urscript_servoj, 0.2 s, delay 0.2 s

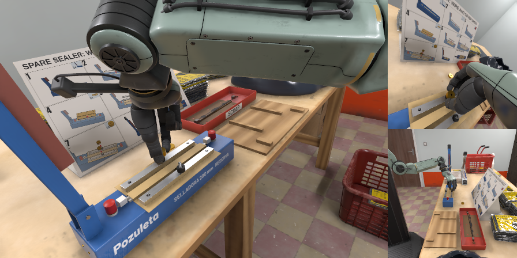R joints -98 26 71 -36 -91 79, 114 601 99, 0 0 -100, 96 28 0, 19, tips 19 36 149, 31 75 150, 8 73 150, -13 51 67. Torso joints 759. Base. Camera -239 406 352, 83 28 -48, 27 -96 -9
servoj([-1.7122, 0.4489, 1.2471, -0.6370, -1.5876, 1.3813])
rq_move(214)
set_thumb([0.019, 0.036, 0.149])
set_index([0.031, 0.075, 0.150])
set_middle([0.008, 0.073, 0.150])
set_ring([-0.013, 0.051, 0.067])
set_torso([0.759])
set_base([0.000, 0.000, 0.0000])

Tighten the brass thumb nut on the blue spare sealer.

servoj([-1.6366, 0.3006, 1.4755, -0.4586, -1.3212, 0.7957])
rq_move(201)
set_thumb([0.019, 0.033, 0.148])
set_index([0.031, 0.078, 0.150])
set_middle([0.008, 0.078, 0.150])
set_ring([-0.013, 0.050, 0.067])
set_base([0.000, 0.000, 0.0001])
